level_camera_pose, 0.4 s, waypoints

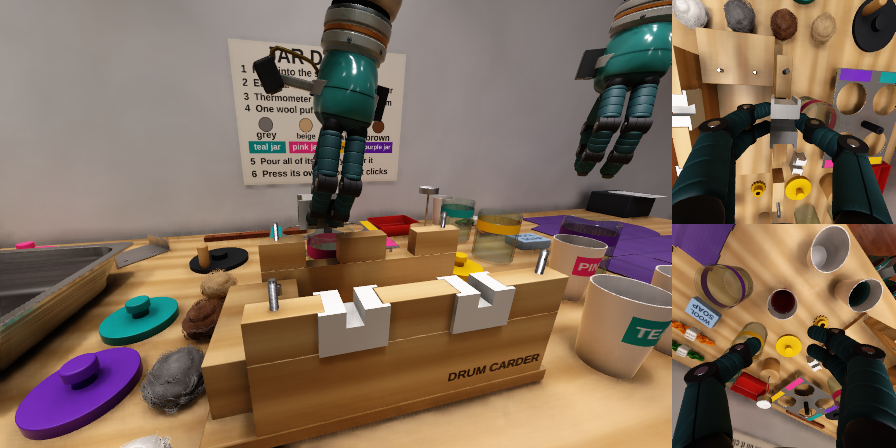R 348 16 339, -4 100 6, -55 3 -84, 51, tips 0 -35 146, 12 34 146, -12 34 146. L -17 63 271, -21 97 10, -22 -15 97, 21, tips 0 18 144, 12 -20 146, -12 -20 146. Base. Head -12 17. Camera 1080, 0 30 96, 100 0 0
R587504335496600506445503416051t500500500i500500500m500500500 L496516318479597510478485597021t500500500i500500500m500500500 B500500500 E500500

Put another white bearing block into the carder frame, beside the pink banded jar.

R587504335496600507446503416052 L496518318479597510478485597006t500474488i500525490m500525489
